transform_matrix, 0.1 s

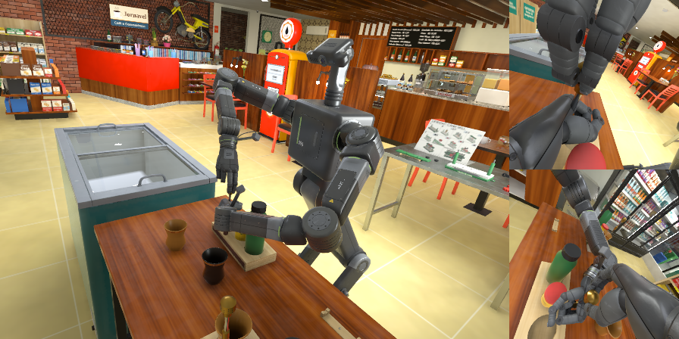R 370 11 233, 1 3 -100, 29 96 3, 20, tips 16 29 124, 24 64 125, 8 64 125, -10 42 56, -22 42 51. L 314 -14 119, -79 -35 -51, -39 92 -3, 0, tips 35 -65 102, 21 -42 63, 5 -40 64, -9 -38 59, -26 -37 56. Base. Camera 705 893 703, -40 -83 -38, -91 39 10
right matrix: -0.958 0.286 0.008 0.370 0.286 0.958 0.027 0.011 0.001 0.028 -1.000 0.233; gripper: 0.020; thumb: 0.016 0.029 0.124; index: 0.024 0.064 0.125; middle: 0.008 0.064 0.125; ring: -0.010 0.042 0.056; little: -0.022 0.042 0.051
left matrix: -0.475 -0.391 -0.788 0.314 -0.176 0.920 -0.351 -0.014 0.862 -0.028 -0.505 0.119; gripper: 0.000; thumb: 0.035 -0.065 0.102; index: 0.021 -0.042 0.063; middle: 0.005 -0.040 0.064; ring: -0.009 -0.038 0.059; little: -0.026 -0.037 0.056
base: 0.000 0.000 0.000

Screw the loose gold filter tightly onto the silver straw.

right matrix: -0.873 0.487 0.020 0.371 0.487 0.873 0.030 0.009 -0.002 0.036 -0.999 0.232; gripper: 0.005; thumb: 0.019 0.062 0.109; index: 0.021 0.045 0.118; middle: 0.006 0.045 0.117; ring: -0.010 0.041 0.057
left matrix: -0.515 -0.388 -0.764 0.314 -0.180 0.921 -0.346 -0.012 0.838 -0.041 -0.544 0.107; thumb: 0.035 -0.065 0.101; ring: -0.009 -0.038 0.058; little: -0.031 -0.039 0.050
